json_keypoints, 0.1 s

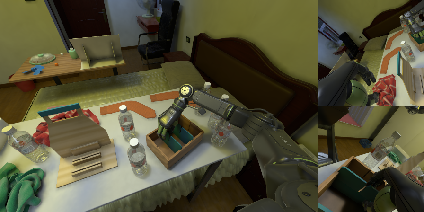R 454 -196 886, -5 13 -99, -35 93 14, 30, tips 15 24 124, 24 69 125, 6 69 125, -10 40 65, -21 39 57. L 563 342 1219, 9 -9 -99, -62 78 -13, 23, tips 15 -28 124, 24 -65 126, 6 -66 126, -10 -41 66, -22 -39 59. Base. Camera 102 -28 1433, 69 -25 -68, -34 -94 0
{"right": {"points": [460.4, -212.3, 1004.4, 463.0, -219.5, 882.0, 445.7, -173.3, 889.1], "thumb": [14.8, 24.4, 124.3], "index": [23.9, 69.1, 125.3], "middle": [6.4, 69.4, 125.4], "ring": [-9.6, 40.1, 65.0], "little": [-21.2, 39.2, 57.1]}, "left": {"points": [552.5, 352.8, 1337.6, 549.5, 358.4, 1215.8, 575.9, 325.0, 1221.2], "thumb": [14.9, -28.0, 124.0], "index": [24.0, -65.5, 125.6], "middle": [6.5, -66.3, 125.5], "ring": [-9.7, -40.7, 65.7], "little": [-21.6, -38.9, 59.4]}, "base": [0.0, 0.0, 0.000]}

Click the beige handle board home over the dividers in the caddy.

{"right": {"points": [460.2, -212.5, 1015.3, 462.9, -219.8, 893.0, 445.5, -173.4, 900.1], "thumb": [14.8, 23.8, 124.2], "index": [23.9, 68.8, 125.3], "middle": [6.6, 70.0, 125.4], "ring": [-9.7, 39.9, 65.0], "little": [-21.4, 39.2, 58.6]}, "left": {"points": [552.6, 353.0, 1337.5, 549.6, 358.5, 1215.7, 576.0, 325.1, 1221.2], "thumb": [14.9, -27.9, 124.0], "middle": [6.4, -66.4, 125.0], "ring": [-9.8, -40.8, 65.5], "little": [-21.4, -38.8, 59.4]}, "base": [0.1, 0.1, 0.000]}
